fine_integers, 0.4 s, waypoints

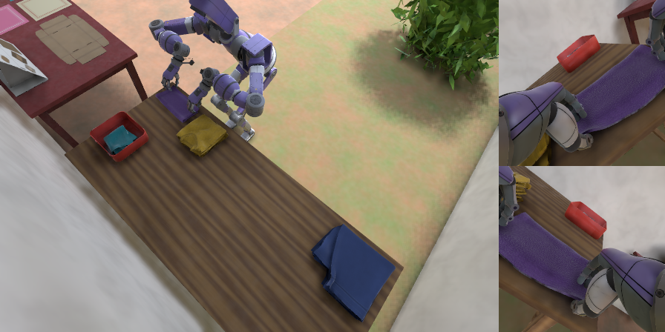R 474 -106 27, 10 1 -99, 99 6 10, 32, tips 15 23 124, 21 70 125, 4 70 125, -13 71 122. L 477 101 28, 10 -1 -99, -99 7 -10, 32, tips 15 -24 124, 21 -70 125, 4 -71 125, -12 -70 122. Base. Camera 977 944 1196, -35 -28 -89, -70 71 6
47412,-10609,2671,21087,22306,1166,3160,1485,2344,12411,2092,6982,12507,402,7026,12536,-1250,7070,12154,47683,10126,2753,-20896,22441,-1151,3176,1497,-2354,12408,2104,-7006,12544,398,-7054,12487,-1227,-7050,12185,0,0,0

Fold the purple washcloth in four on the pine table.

46635,-10552,2806,21166,22389,910,3165,1522,2268,12399,2108,7049,12512,370,7092,12604,-1254,7076,12151,46998,10145,2920,-20970,22515,-1006,3164,1488,-2283,12399,2105,-7042,12509,402,-7047,12490,-1217,-7016,12203,8,11,1
